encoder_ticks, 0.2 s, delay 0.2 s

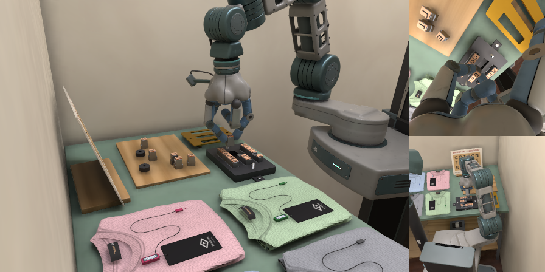R joints 62 -91 20 98 -3 69 -156, 452 35 79, -10 -3 -99, -99 -13 11, 13, tips 0 -16 157, 126 0 136, 0 16 157, 23 0 98. Torso joints 541. Base. Camera 650 702 353, -18 -91 -37, -98 19 2
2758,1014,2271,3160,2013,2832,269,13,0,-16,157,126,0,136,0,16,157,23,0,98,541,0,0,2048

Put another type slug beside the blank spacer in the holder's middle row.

2775,984,2261,3215,1997,2798,237,0,0,-13,156,126,0,136,0,11,155,23,0,98,541,0,0,2048
